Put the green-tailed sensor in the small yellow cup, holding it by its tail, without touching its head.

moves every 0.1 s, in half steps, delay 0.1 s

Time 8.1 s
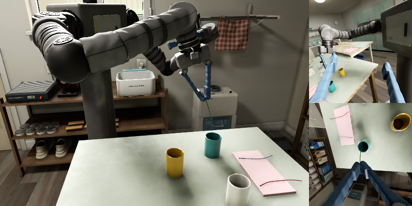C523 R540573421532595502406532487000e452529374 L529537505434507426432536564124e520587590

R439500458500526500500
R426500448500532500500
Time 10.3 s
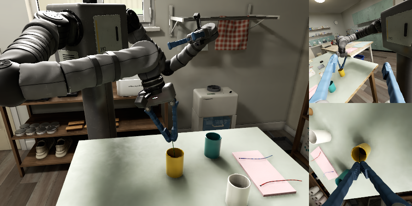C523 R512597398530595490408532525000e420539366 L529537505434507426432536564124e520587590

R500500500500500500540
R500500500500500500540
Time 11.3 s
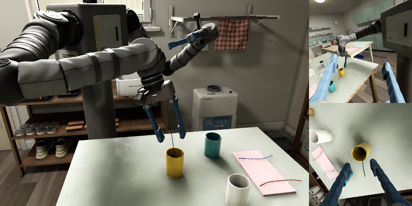C523 R512595398530595489409532525054e419538365 L529537505434507426432536564124e520587590

R480408507500500500511
R482398507
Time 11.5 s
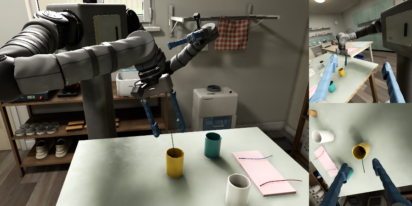C523 R510591399530595489409532525067e418535365 L529537505434507426432536564124e520587590

R484396507500500500507
R488408502
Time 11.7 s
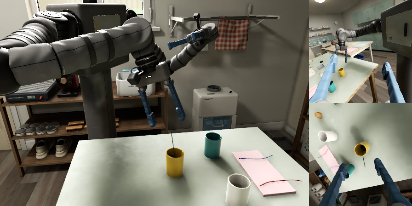C523 R508580399530595489409532525078e418531364 L529537505434507426432536564124e520587590

R492426504
R496448502
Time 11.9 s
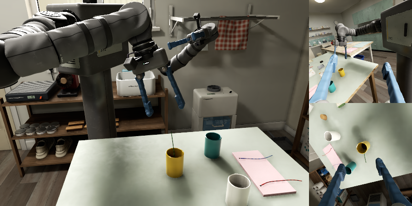C523 R507571400531595489409533525085e418527363 L529537505434507426432536564124e520587590

R498468502
R498484500
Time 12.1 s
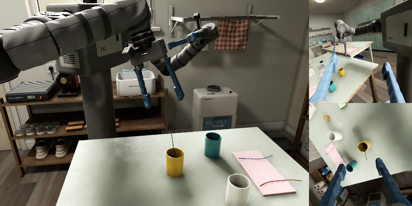C523 R507565400531595489409532525085e419524363 L529537505434507426432536564124e520587590

R498492500500500500503
R500498500
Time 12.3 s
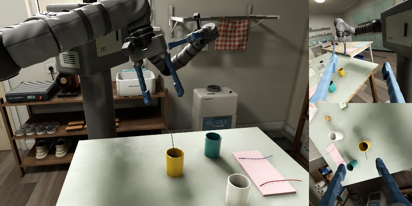C523 R506564400530595489409532525085e419524363 L529537505434507426432536564124e520587590

hold
hold
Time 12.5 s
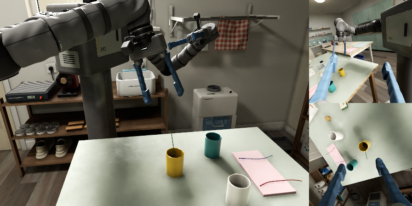C523 R506563400531595489409532525087e419523363 L529537505434507426432536564124e520587590

hold
hold
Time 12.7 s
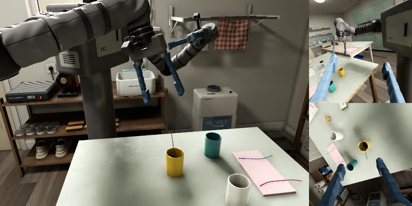C523 R506563400531595489409532525088e419523363 L529537505434507426432536564124e520587590

hold
hold
